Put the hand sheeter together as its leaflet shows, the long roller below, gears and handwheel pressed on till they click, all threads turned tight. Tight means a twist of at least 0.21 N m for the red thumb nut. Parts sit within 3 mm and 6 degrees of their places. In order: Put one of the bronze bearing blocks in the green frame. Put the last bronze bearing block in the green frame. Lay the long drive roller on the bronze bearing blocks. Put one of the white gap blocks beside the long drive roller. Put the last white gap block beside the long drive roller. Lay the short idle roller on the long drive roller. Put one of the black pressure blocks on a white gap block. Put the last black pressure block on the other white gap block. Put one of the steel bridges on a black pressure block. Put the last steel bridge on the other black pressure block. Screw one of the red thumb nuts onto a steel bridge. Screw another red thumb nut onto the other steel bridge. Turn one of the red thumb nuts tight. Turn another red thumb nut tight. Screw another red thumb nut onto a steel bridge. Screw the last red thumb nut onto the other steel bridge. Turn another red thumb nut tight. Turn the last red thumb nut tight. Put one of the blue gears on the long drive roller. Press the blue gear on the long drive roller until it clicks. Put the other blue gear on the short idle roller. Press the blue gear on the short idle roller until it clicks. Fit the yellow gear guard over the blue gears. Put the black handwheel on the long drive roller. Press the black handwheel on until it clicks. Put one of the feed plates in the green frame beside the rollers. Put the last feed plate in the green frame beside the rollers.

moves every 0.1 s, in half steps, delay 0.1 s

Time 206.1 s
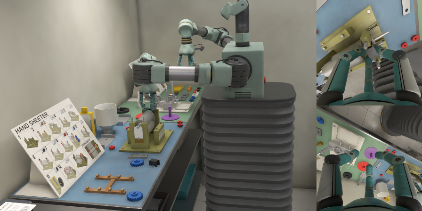C516 R533598764500600500467500405041t500464647i521512647m479513646e590560800 L478630686498600504526496597020t500525648i512491647m489491647e479569613

Lt500497498i500503499m499503500
Lt500495497i500504499m498505500
L501498498t500492496i500506498m498506500
Lt500488495i499507498m498508500
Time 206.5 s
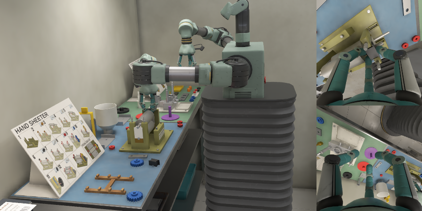C516 R533598764500600500467500405041t500464647i521512647m479513646e590560800 L478630686498600504526496597022t500527648i513492647m488491647e479569613

Lt500485494i498508498m499509499
Lt500481493i497509497m500511498
hold
Lt500514499i509495499m491495500
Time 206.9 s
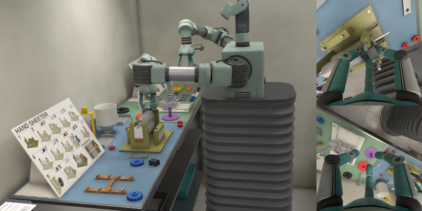C516 R533598764500600500467500405041t500464647i521512647m479513646e590560800 L478630686498600504526496597021t500526647i512492647m487492647e479569613

Lt500516498m492495499
Li509496499m492495499
Lt500509500i510494500m494496500
Lt500500501i510493501m498499501
